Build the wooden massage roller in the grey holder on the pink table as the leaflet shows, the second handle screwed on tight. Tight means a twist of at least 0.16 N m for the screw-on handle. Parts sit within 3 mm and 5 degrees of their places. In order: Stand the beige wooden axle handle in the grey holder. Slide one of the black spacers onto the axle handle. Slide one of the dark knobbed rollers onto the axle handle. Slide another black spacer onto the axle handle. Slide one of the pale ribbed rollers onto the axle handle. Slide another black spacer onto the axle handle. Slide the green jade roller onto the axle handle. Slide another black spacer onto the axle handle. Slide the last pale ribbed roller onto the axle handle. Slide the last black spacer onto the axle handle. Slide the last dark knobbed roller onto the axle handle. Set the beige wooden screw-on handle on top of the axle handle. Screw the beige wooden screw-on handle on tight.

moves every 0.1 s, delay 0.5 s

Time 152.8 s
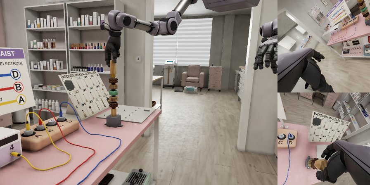C510 R467507516527593474435537566043t515518624i523576625m505576626r489540565l473538558e543457552 L625508445494597476586517547096t515512623i526395624m505394625r484394622l460398603e710459520

R502500496499444500500
R502500497500443500500
R503500497500444500500
R503499498500445499500
R504499499500443499500
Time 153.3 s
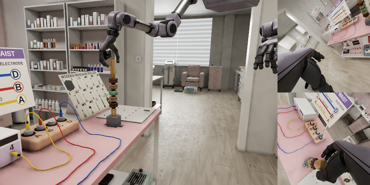C510 R467507515534593515415538464043t515518624i523576625m505576626r489540566l473538559e542459557 L625508445494597476586517547096t515512623i526395624m505394625r484394622l460398603e710459520

R504500500500444500500
R504501501500444500500
R504500501500443499500
R503499501500443499500
R503499502500443499500
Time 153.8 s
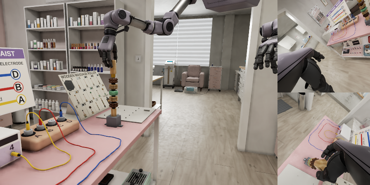C510 R468507515507592537482538409043t515518624i523576625m505576626r489540566l473538559e537455556 L625508445494597476586517547096t515512623i526395624m505394625r484394622l460398603e710459520

R503500504500445499500
R502500504500451500500
R501500502500462500500
R500500501501479500500
R500500501501493500500
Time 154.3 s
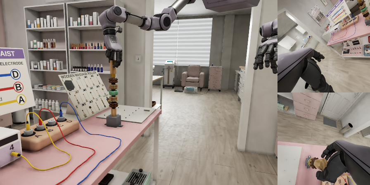C510 R468507515469593521577538449043t515518624i523576625m505576626r489540566l473538559e533449552 L625508445494597476586517547096t515512623i526395624m505394625r484394622l460398603e710459520

hold
hold
R499500499500502500500t500502500i500499500m500498500
R499500500500503500500t500505500i500495500m500494500
R500500500t500505500
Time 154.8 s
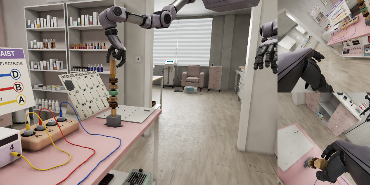C510 R469507516463593505592538489043t515518624i523576625m505576626r489540566l473538559e533447549 L625508445494597476586517547096t515512623i526395624m505394625r484394622l460398603e710459520

Rt500505500i500496500m500494500
Rt500504500i500496500m500494500
Rt500499500i500496500m500499500
Ri500495500m500500499
R500500500500502500500t500505499i500499500m500497499
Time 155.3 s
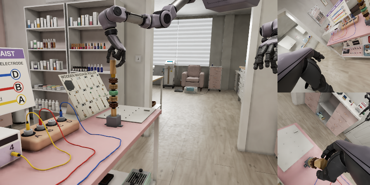C510 R469507516463593506592538487034t515522624i523572625m505571626r489540566l473538559e533447549 L625508445494597476586517547096t515512623i526395624m505394625r484394622l460398603e710459520

R499500499500513500500t501514497i500497499m500493498r500500498l500500499
R499500498500527500500t501518496i500495498m500491497r500500497l500500497
R498500498500541501500t502515496r500500497
R497500497500551501500t502514497r500500497l500500498
R497500497500556501500t502516497i499494499m500490497r500500497l500500498
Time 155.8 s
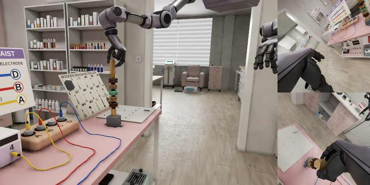C510 R469507516463593506592538486031t515522625i522568626m505568625r489540566l473538559e533447549 L625508445494597476586517547096t515512623i526395624m505394625r484394622l460398603e710459520

R496500498500558501500t502518495i499493498m500489496r500500497l500500498
R496500499499556501500t502520495i499491498m500488496r500501497l500500498
R496500500500556501500r500501497l500501498
R496500500500556500500l500501498
R496500501500556500500t502517495i499493498r500501498l500501498
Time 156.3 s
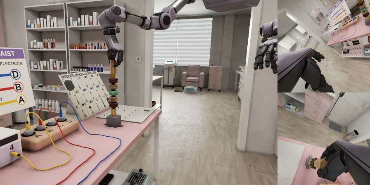C510 R468507515478593531554538425028t515525624i522568625m505568625r489540561l473538556e533450553 L625508445494597476586517547096t515512623i526395624m505394625r484394622l460398603e710459520

R496500502501557501500t502519495i499492498
R497500502501557501500r500501499l500501499
R498500503501557500500r500501499
R498500504500557500500m500487495l500501499
R499500504500556500500
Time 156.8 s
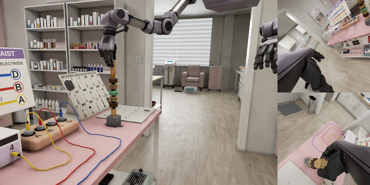C510 R467507515517593533460537416028t515525624i522567625m505569626r488541557l473539552e538456557 L625508445494597476586517547096t515512623i526395624m505394625r484394622l460398603e710459520

R500500504501556500500
R501500503501557499500
R502500503500557499500
R503500503500556500500
R504500502500556499500
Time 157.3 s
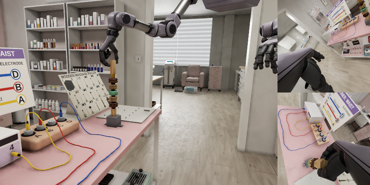C510 R467507516537593501407537496028t515525624i522567625m505569626r488543556l472540551e543459557 L625508445494597476586517547096t515512623i526395624m505394625r484394622l460398603e710459520

R504500501500556499500
R504500500500555499500
R505500499500556499500
R504500499499555499500
R503500498499549499500
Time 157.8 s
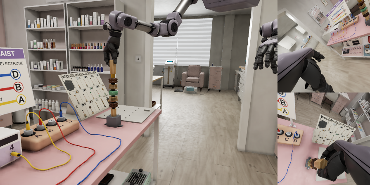C510 R467507517518593467454537581028t514525624i522567625m505569626r488543556l472540551e543457552 L625508445494597476586517547096t515512623i526395624m505394625r484394622l460398603e710459520

R503500498499538499500t504519494
R502500498499522499500
R500500500499507500500t503516496i499494499m500488496
R499500500499501500500t501513497i500495499m500490497
hold
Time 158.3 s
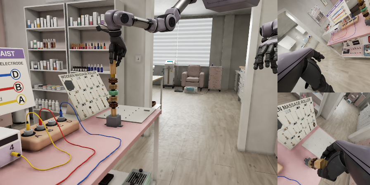C510 R468507517482593468544537582028t514525624i522567625m505568625r488543556l472540551e538450547 L625508445494597476586517547096t515512623i526395624m505394625r484394622l460398603e710459520

hold
R500500500500499500500t501510498i500496499m500493498
R500500500500498501500t500504499i500499499m500498499
R500500499499498501500t500499500i500501500m500501500
R500500499499497500500
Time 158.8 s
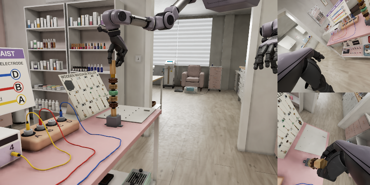C510 R468507516476593472559537572028t516525624i522568625m505568626r488543556l472540551e537449547 L625508445494597476586517547096t515512623i526395624m505394625r484394622l460398603e710459520

R499500501500487500500t500499500i500501500m500501500
R498500501500473500500i500501500m500502500
R498501501500458500500t500497500i500503500m500503500
R496500501500449500500t500494500i501506500m500506500r500499503l500499502
R496500500500444500500t500496500r500499505l501498505
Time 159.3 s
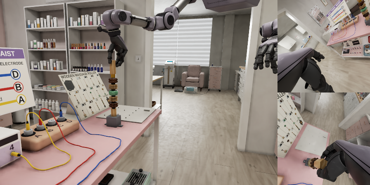C510 R468507516477593471557537573031t516523624i522569625m505569626r488543556l472540551e537449547 L625508445494597476586517547096t515512623i526395624m505394625r484394622l460398603e710459520

R496500499500444500500i500503500r500499505l501498506
R496501498500442500500r500499506l500499505
R497500498500443500500r500499505l500500504
R497499497500444500500r500499504
R498500496499444500500
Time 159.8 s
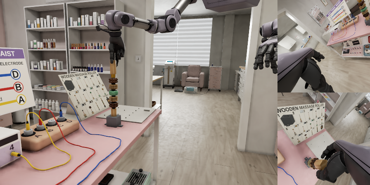C510 R468507516509593464477538590043t516518624i523576625m505575626r488542559l473538554e541454549 L625508445494597476586517547096t515512623i526395624m505394625r484394622l460398603e710459520

R499500496499443500500
R500500496500444500500
R501500496500444500500
R501500496499443500500
R502500497499443500500
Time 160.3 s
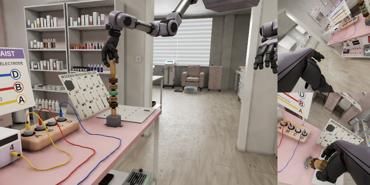C510 R467507516537593491410538522043t516518624i523576625m505576626r489540566l473538559e543458554 L625508445494597476586517547096t515512623i526395624m505394625r484394622l460398603e710459520

R503500497500443500500
R504500498500443500500
R504500499500443499500
R504500500500442499500
R504499500500442500500
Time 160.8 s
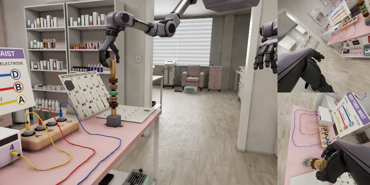C510 R467507515528593525431538438043t516518624i523576625m505576626r489540566l473538559e540458557 L625508445494597476586517547096t515512623i526395624m505394625r484394622l460398603e710459520

R504500502500444500500
R504500502500443499500
R502499503500444499500
R502500503500446500500
R502501503500452500500
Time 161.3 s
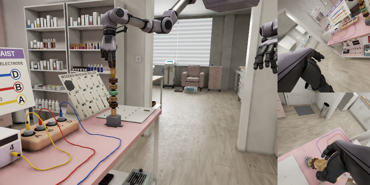C510 R468507515490592537521538410043t516518624i523576625m505576626r489540566l473538559e535453555 L625508445494597476586517547096t515512623i526395624m505394625r484394622l460398603e710459520

R501500502501461499500
R500499502501479500500
hold
hold
hold
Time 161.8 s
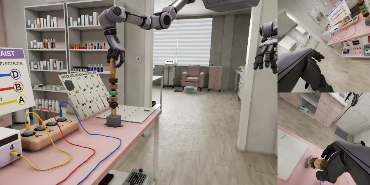C510 R469507515464593511588538473043t516518624i523576625m505576626r489540566l473538559e533448550 L625508445494597476586517547096t515512623i526395624m505394625r484394622l460398603e710459520

R499500499500501500500t499502500i500499500m500498500
R500500499500502500500t499505500i500496500m500494500
R500500500t500505500i500496500
Rt500504500i500496500m500494500
Rt500504500i500496500m500494500
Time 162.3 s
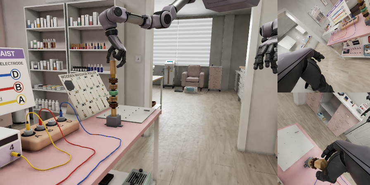C510 R469507516462593504592538490043t515518624i523576625m505576626r489540566l473538559e533447549 L625508445494597476586517547096t515512623i526395624m505394625r484394622l460398603e710459520

Rt500504500i500496500m500499499
Rt500499500i500496500m500500499
R500500500500503500500i500498500
R500500499500514500500t501508498i500497499m500494499
R499500498500526500500t502517496i500495499m500491498r500500497l500500497
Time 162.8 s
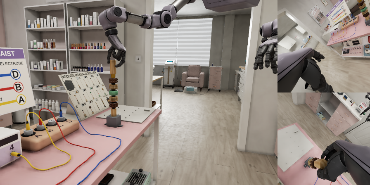C510 R469507516463593505592538488031t515523625i523570625m505568626r489540566l473538559e533447549 L625508445494597476586517547096t515512623i526395624m505394625r484394622l460398603e710459520

R498500497500540500500m500493498
R498500497500552500500i500494499m500494498r500500497
R497500497500556501500t501515497i499492498m500493498r500500497l500500498
R496500498500558501500t502517496i499491498m500492497l500500498
R496500499499557501500t502519495i499490497m500491496r500500497l500500498
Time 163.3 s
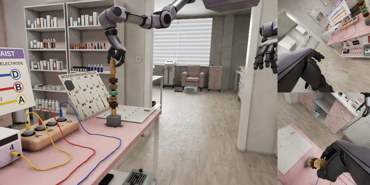C510 R469507515464593513588538470027t515525624i522568625m505566625r489540565l473538558e533447550 L625508445494597476586517547096t515512623i526395624m505394625r484394622l460398603e710459520

R496501500500557501500r500501497l500501498
R496500500500556501500l500501498
R496500501500556501500r500501498l500501498
R497500502500556500500
R497500502501557500500
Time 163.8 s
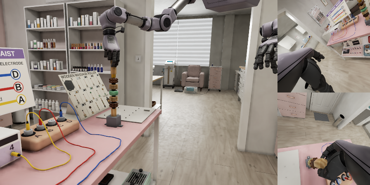C510 R468507515497593537508537408026t514526624i522568625m505566625r489540559l473538554e535452555 L625508445494597476586517547096t515512623i526395624m505394625r484394622l460398603e710459520

R497500503501557500500t503518495r500501499l500501499
R498500503501557501500
R500500504501557501500
R501500504500557500500
R501500504500556500500
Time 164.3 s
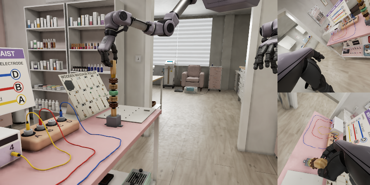C510 R467507515532593520423538449026t514526624i522568625m505566625r488542557l472539552e540458558 L625508445494597476586517547096t515512623i526395624m505394625r484394622l460398603e710459520

R502500503501556499500
R503500503501557499500
R503500503500557500500
R504500501500556500500
R505500500500557499500
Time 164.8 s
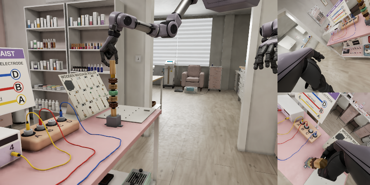C510 R467507516532593482418537544026t514526624i522568625m505566625r488542556l472540551e544459555 L625508445494597476586517547096t515512623i526395624m505394625r484394622l460398603e710459520

R505500499500556499500t504518495m500491497
R505500499500556499500
R504500499500548499500
R502500499500540499500
R501500499499522499500
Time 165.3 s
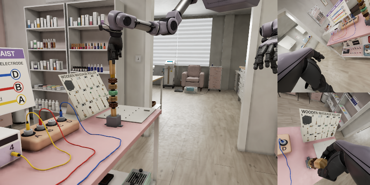C510 R468507516503593463490538592026t514526624i522568625m505566625r488542556l472540551e541455550 L625508445494597476586517547096t515512623i526395624m505394625r484394622l460398603e710459520

R501500500499507500500
hold
hold
R499500499500498500500t502514497i499493499m500494498
R499500499500497500500t501505499i500498499m500498499
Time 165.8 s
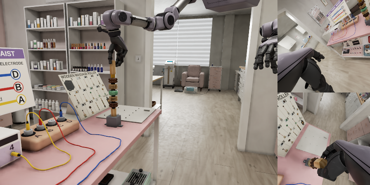C510 R468507516476593472559537571026t515526624i522568625m505566625r488542556l472540551e537449547 L625508445494597476586517547096t515512623i526395624m505394625r484394622l460398603e710459520

Rt500499500i500500499m500501500
R500501500499497500500i500500499
R499501501499487500500t500499500i500500501m500501500
R498500502500475500500t500499500i500501501m500502500
R497500501500462500500t500497500i500503500m500504500
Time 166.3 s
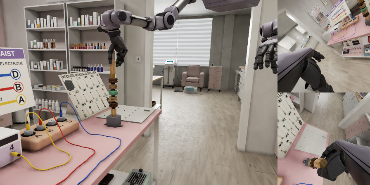C510 R468507516477593471558537573026t516526624i522569625m505566625r488542556l472540551e537449547 L625508445494597476586517547096t515512623i526395624m505394625r484394622l460398603e710459520

R496500500500451500500t499494500i501506500m500508500r500499503l500499502
R496500500500447501500t499494500i501507500r500499505l500498505
R496500499500445501500t500497500i500503500r500499505l501498505
R497500499500447500500i500499500r500499505l500499505
R497500498500447500500t500501500r500499505
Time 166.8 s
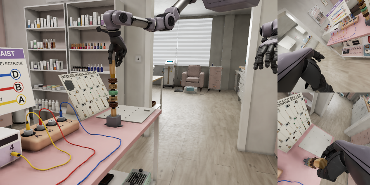C510 R468507516492593463520538591034t516522624i523572625m505570625r488542556l472540551e539451548 L625508445494597476586517547096t515512623i526395624m505394625r484394622l460398603e710459520

R497500497500447500500i500499500l500500502
R498500497500446500500
R499500496500446500500l500500501
R499500496500446500500
R500500496500445500500
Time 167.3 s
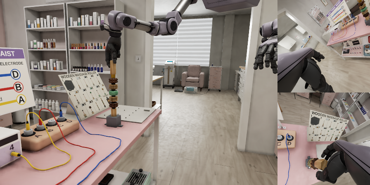C510 R467507516527593475432537564042t515518624i523575625m505575625r489540565l473538558e543457552 L625508445494597476586517547096t515512623i526395624m505394625r484394622l460398603e710459520

R501500497499447500500
R502501497499447500500
R502500497500446500500
R503499497500446500500
R504500498500446499500
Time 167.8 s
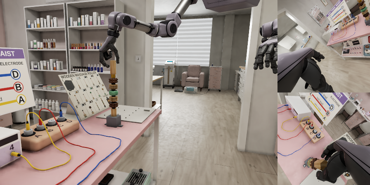C510 R467507515537593507409538484042t515518624i523575625m505575625r489540566l473538559e542459556 L625508445494597476586517547096t515512623i526395624m505394625r484394622l460398603e710459520

R504500500500446499500
R503500500500445500500
R503500500500445500500
R504500501500447499500
R504499502500446499500
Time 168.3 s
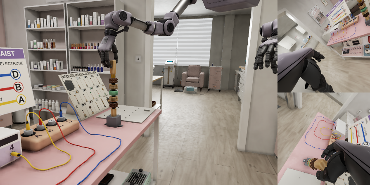C510 R468508515510592537474538411042t515518624i523575625m505575625r489540566l473538559e538456557 L625508445494597476586517547096t515512623i526395624m505394625r484394622l460398603e710459520

R503499503500446500500
R502500503500446500500
R502501504500448500500
R501500503501455500500
R501500502501464500500
